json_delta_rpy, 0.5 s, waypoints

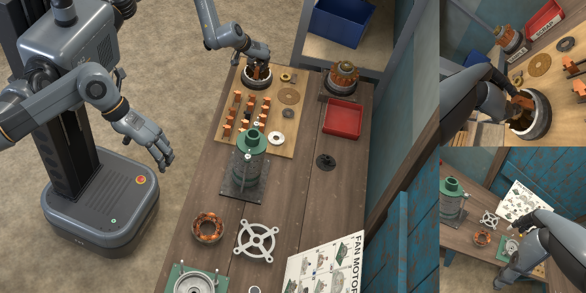R 478 -288 1184, 0 0 -100, 100 0 0, 96, tips 17 -13 122, 29 106 123, 6 107 125, -18 107 121. L 538 394 902, -4 22 -97, -85 -52 -9, 1, tips 16 -33 123, 24 -56 125, 6 -45 63, -14 -43 56. Base. Camera 879 -875 2143, -21 56 -80, 91 41 5

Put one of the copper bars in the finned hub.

{"right": {"position": {"x": -0.2, "y": -0.2, "z": 0.0}}, "left": {"position": {"x": -0.2, "y": 0.1, "z": -17.1}, "rotation": {"roll": 0.0, "pitch": -0.1, "yaw": 0.0}, "grip": 0.00, "thumb": {"thumb_x": 2.7, "thumb_y": -9.3, "thumb_z": -2.3}, "index": {"index_x": -1.0, "index_y": 9.6, "index_z": -3.8}, "middle": {"middle_x": 0.0, "middle_y": 0.0, "middle_z": -0.1}, "ring": {"ring_x": 0.1, "ring_y": -0.1, "ring_z": -0.1}}}
